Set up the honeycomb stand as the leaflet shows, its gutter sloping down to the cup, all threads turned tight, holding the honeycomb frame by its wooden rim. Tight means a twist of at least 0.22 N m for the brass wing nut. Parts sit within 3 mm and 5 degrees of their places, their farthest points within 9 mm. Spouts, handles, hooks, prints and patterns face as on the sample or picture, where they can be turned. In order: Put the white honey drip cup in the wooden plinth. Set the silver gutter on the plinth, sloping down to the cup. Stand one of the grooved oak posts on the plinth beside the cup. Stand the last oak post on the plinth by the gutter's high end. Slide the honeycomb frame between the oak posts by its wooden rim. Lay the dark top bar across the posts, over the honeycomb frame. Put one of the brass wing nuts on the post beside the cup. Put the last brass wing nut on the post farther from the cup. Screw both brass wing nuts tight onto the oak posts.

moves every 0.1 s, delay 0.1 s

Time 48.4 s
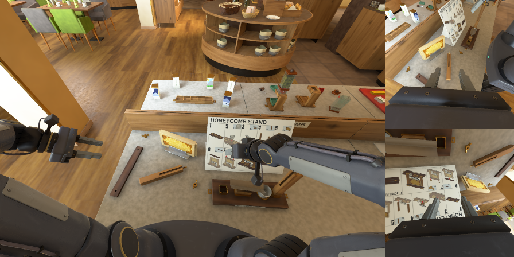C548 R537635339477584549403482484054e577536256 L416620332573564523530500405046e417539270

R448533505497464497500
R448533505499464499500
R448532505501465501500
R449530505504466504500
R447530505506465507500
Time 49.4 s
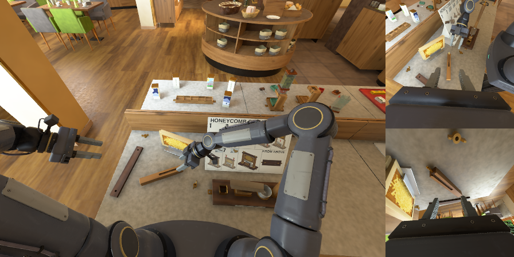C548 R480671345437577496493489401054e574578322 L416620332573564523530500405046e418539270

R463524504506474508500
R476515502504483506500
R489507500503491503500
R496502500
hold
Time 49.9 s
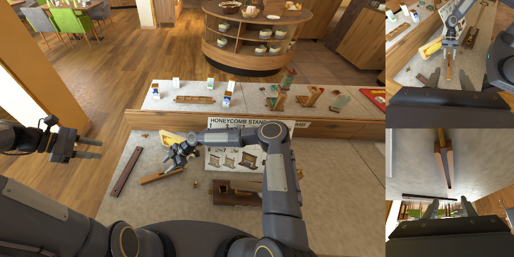C548 R463681347433571476533500406054e566604333 L417620332573564523530500405046e418539270

hold
hold
R501499499500500500500
hold
R501499499
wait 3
R501506499
R501515498
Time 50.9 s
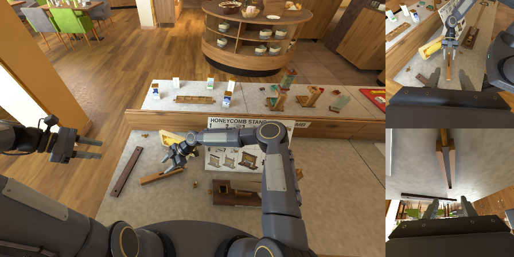C548 R463682347434571476534500406054e566604333 L417620332573564523530500405046e418539270

R501523498
R501527498
R501526498
R501523498500500500460
R501516499500500500460
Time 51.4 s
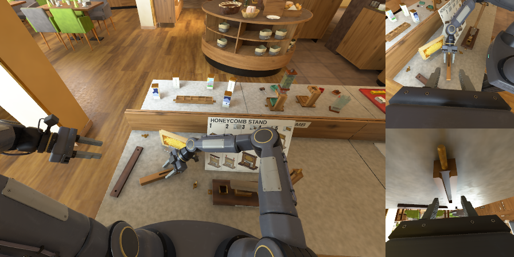C548 R463695346434571476534500406054e564613334 L417620332573564523530500405046e418539270

R501509500500500500460
R501503499500500500460
R501500499500500500466
hold
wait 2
R500493499
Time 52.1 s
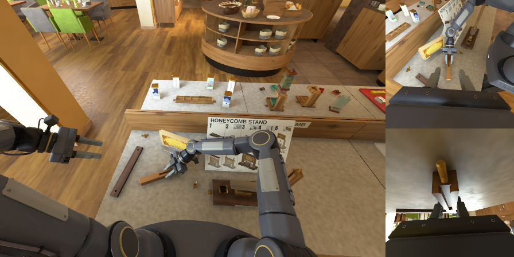C548 R463699346434571475534500406030e564617334 L417620332573564523530500405046e418539270

R501486499500501500500
R503477498499503500500
R507470497495506499500
R516470494486516497500
R526476490478526495500
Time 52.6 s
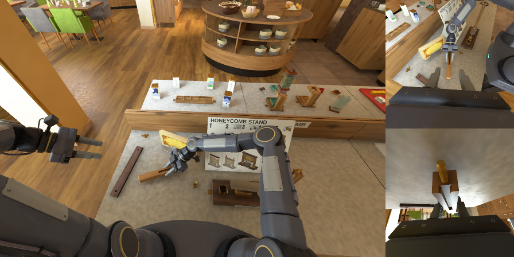C548 R464690346433571477529496404030e566609333 L417620332573564523530500405046e418539270

R531478489473531494500
R532479489472532493500
R532480489472532493500
R532480489472532493500
R532480489472532493500
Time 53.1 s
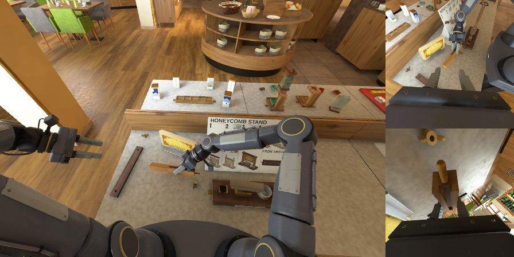C548 R480678341430569483472451418030e579590326 L417620332573564523530500405046e418539270

R534480488471533493500
R533480488472533494500
R532480489472532495500
R533480489471533496500
R532480488471533497500
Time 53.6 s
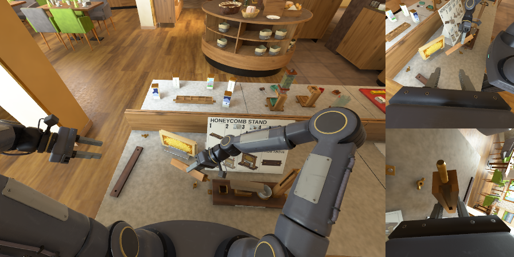C548 R498667335430570489431429484030e587571312 L416620332573564523530500405046e417539270

R532479488471533498500
R532479489471533499500
R532480489471532499500
R532480489471532499500
R533480489471534499500
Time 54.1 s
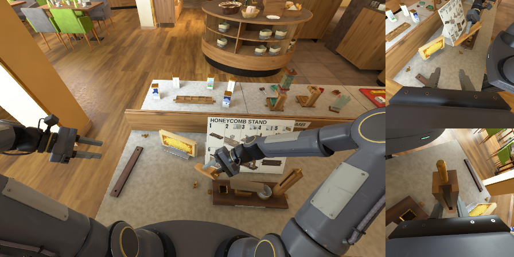C548 R515657329428569496444446563030e590556294 L416620332573564523530500405046e417539270

R533480488471533499500
R531482489472532500500
R529485490474530499500
R520498493482520499500
R510511496491510500500
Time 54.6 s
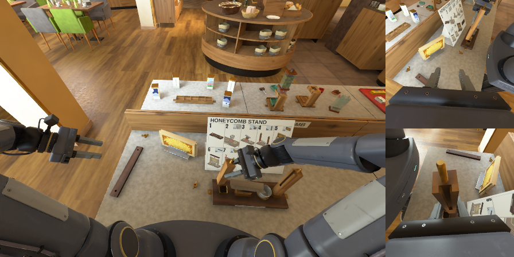C548 R532647324429570503497492600030e587544276 L416620332573564523530500405046e417539270

R504515498
R501510499
R500505499
hold
R500500499
